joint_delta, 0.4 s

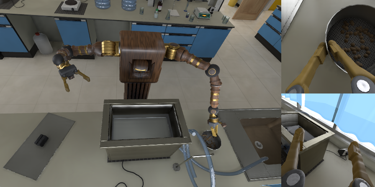R joints 137 111 68 124 -55 -37 149, 420 -374 499, 79 61 -8, 61 -79 -1, 100. L joints 97 52 21 68 3 8 155, 567 585 64, 63 21 -75, 52 -83 20, 2. Torso joints 538. Camera 931 -139 1080, -60 13 -79, 8 99 10

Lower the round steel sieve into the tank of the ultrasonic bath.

R504501496500499499499500 L837591285708517455331498
